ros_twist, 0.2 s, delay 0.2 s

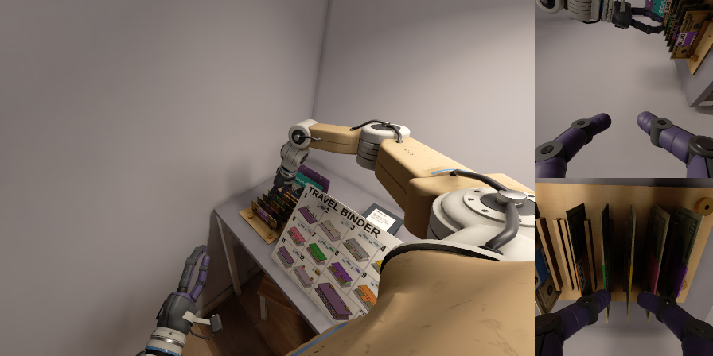R 490 -458 113, 27 1 -96, 1 100 1, 24, tips 0 -20 146, 0 20 147. L 366 -104 230, 66 -75 0, 0 0 -100, 24, tips 0 21 146, 0 -20 147. Base. Head -40 39. Camera 81 -57 668, 59 -50 -63, -65 -76 0

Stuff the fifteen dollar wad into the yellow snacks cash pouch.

right_twist: {linear: {x: -0.004, y: 0.001, z: -0.001}, angular: {x: 0.00, y: 0.00, z: 0.00}}
right_gripper: {position: 0.024}
right_thumb: {thumb_x: 0.000, thumb_y: 0.000, thumb_z: 0.000}
right_index: {index_x: 0.000, index_y: 0.000, index_z: 0.000}
left_twist: {linear: {x: 0.000, y: 0.000, z: 0.000}, angular: {x: 0.00, y: 0.00, z: 0.00}}
left_gripper: {position: 0.024}
left_thumb: {thumb_x: 0.000, thumb_y: 0.000, thumb_z: 0.000}
left_index: {index_x: 0.000, index_y: 0.000, index_z: 0.000}
cmd_vel: {linear: {x: 0.000, y: 0.000}, angular: {z: 0.00}}
head: {pan: 0.00, tilt: 0.00}
